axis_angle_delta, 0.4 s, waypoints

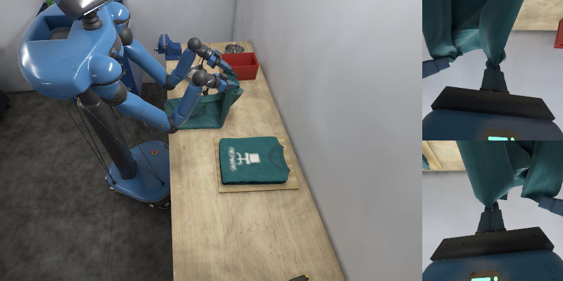R 638 -73 1155, 82 29 -50, -33 94 0, 5. L 636 67 1154, 81 -31 -50, 36 93 0, 3. Base. Camera 371 -1005 1991, 10 58 -81, 99 -13 3

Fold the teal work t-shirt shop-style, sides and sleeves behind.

right position: -0.1 0.0 0.1; gripper: 0.6
left position: 0.0 0.0 0.1; gripper: 0.0
base: 0.0 0.0 0.0
